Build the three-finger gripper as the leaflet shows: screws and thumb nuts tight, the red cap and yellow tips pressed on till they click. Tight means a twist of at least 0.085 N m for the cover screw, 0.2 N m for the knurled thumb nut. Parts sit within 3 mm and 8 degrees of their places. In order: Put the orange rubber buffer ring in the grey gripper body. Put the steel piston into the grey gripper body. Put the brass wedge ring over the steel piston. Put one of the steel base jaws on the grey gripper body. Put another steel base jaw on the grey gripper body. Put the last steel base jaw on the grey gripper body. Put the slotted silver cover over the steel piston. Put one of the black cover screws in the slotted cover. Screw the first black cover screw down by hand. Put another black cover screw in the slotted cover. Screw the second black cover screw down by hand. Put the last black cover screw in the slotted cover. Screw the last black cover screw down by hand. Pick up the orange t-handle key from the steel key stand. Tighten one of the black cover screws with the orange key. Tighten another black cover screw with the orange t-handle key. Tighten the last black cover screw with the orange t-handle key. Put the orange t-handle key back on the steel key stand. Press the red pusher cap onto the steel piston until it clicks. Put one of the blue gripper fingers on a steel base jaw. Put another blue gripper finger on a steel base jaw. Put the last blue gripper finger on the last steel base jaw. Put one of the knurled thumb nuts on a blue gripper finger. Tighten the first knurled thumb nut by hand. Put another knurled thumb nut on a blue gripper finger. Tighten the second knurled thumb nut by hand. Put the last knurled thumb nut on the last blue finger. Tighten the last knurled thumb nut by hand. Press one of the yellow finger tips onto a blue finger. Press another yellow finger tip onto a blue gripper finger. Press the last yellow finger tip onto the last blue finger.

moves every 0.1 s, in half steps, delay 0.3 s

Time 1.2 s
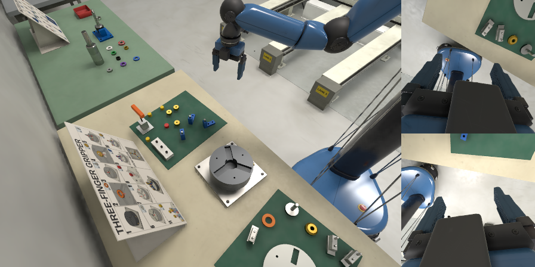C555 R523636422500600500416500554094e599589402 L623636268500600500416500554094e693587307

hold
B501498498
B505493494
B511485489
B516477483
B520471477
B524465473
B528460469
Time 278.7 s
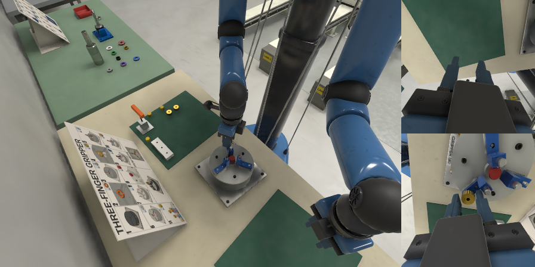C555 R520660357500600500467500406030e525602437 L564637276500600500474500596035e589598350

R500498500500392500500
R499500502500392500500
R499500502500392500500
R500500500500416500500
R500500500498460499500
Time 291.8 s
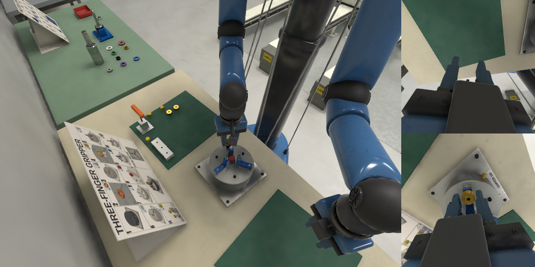C555 R520660357501600500599499516030e525602436 L564637276500600500474500596035e589598350

R500500500500400500500
R500498500498398499500
R500498500498396499500
R500500500500396500500
R500500500500396500500
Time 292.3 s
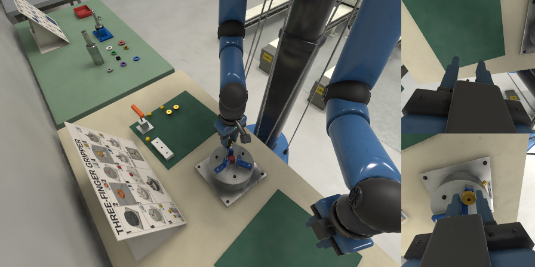C555 R520661357501600501577499564030e525602436 L564637276500600500474500596035e589598350

R500500500500398500500
R500500500500396500500
R502498501498396499500
R502498501498396499500
R499500502500398500500
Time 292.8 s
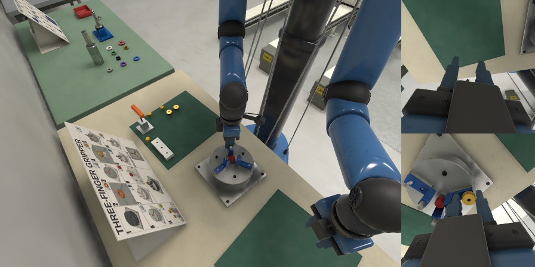C555 R520661357500600501488499599030e525602436 L564637276500600500474500596035e589598350

R499500502500398500500
R500500500500396500500
R500500500500396500500
R500500500500404500500
R500498500500440500500
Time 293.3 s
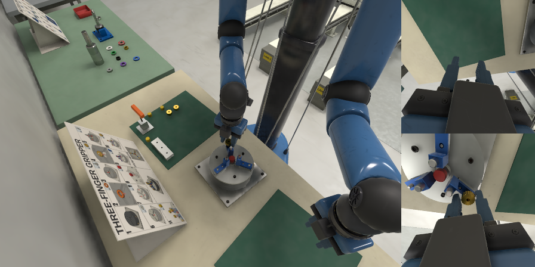C555 R520660357500600500410500544030e525602437 L564637276500600500474500596035e589598350

hold
hold
R500500500500500500485
hold
R500502500
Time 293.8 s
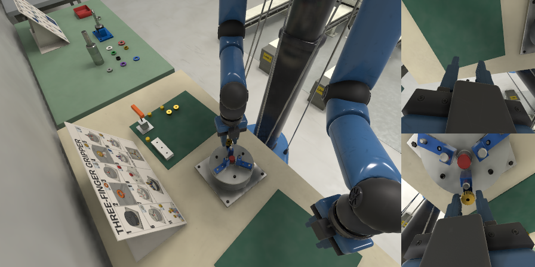C555 R520660357500600500402500479030e525602436 L564637276500600500474500596035e589598350

hold
hold
hold
R500502500500508500500
R500502500500540500500
R500502500500574500500
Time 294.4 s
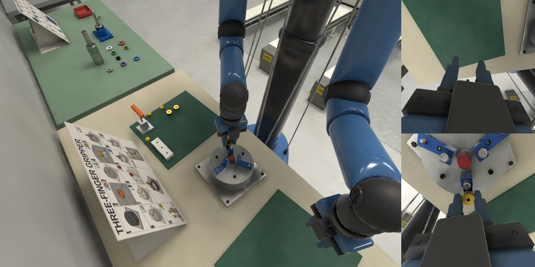C555 R520660357500600500402500479025e525602436 L564637276500600500474500596035e589598350

R500502500500592500500
R500502500500596500500
R500502500500594500500
R500500500500594500500
R500500500500596500500
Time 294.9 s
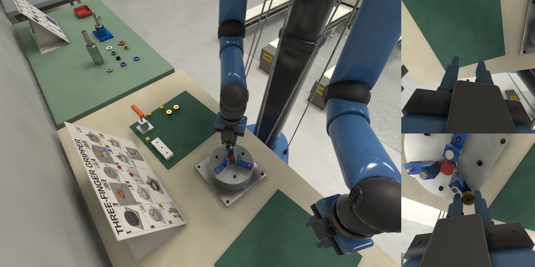C555 R520661357500600501406500535025e525602436 L564637276500600500474500596035e589598350

R500500500500594500500
R500500500498594499500
R500500500498594499500
R500500500500592500500
R500500500500586500500
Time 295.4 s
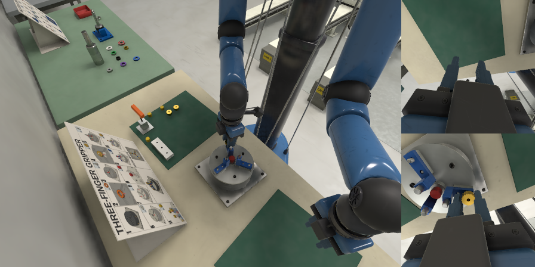C555 R520661357500600501469499595025e525602436 L564637276500600500474500596035e589598350

R500500500500554500500
R500500500500520500500
hold
hold
R500500500500542500500
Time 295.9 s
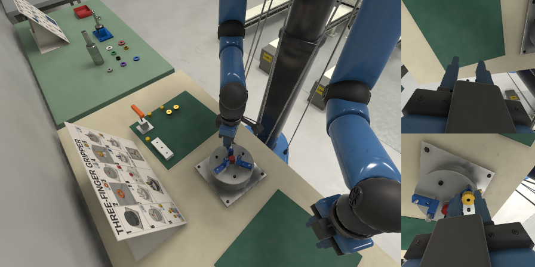C555 R520661357501600501536499593025e525602436 L564637276500600500474500596035e589598350

R500500500500578500500
R500500500500556500500
R500500500500520500500
hold
hold
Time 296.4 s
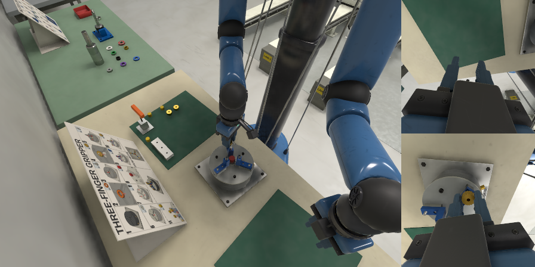C555 R520661357501600500567499574025e525602436 L564637276500600500474500596035e589598350

R500500500500526500500
R500500500500550500500
R500500500500558500500
R500500500500560500500
R500500500502558501500
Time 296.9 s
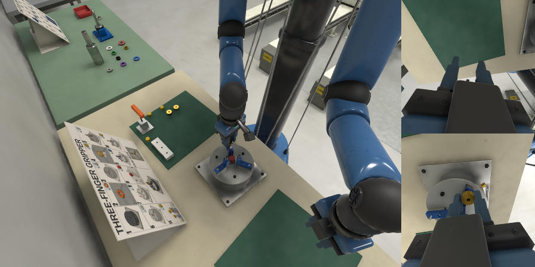C555 R520661357501600500580499560025e525602437 L564637276500600500474500596035e589598350

R500500500502554501515
R500500500500532500506
R500500500500512500500
hold
R500500500500494500500
